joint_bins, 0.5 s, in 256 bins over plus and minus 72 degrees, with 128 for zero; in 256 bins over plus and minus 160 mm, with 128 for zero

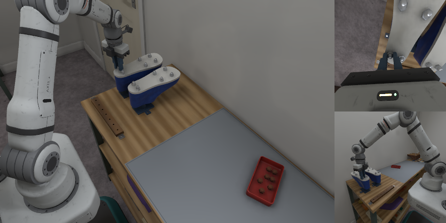R joints -40 32 95 0 53 -162, 488 364 156, 0 0 -100, 38 -93 0, 16. Torso joints 442. Base. Camera 148 -484 810, 40 55 -73, 82 -57 2

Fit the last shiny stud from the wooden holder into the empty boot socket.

128 128 128 128 128 146 0 128 128 128 128
